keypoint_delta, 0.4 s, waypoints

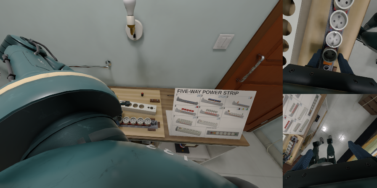R 381 164 4, 0 100 0, 68 0 -73, 110. L -145 545 320, 10 99 -1, -6 0 -100, 51. Base. Head 47 45. Camera 602, 0 70 71, 100 0 0

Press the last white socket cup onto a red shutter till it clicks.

R500500500 L503484499495500501495499501 B500500500
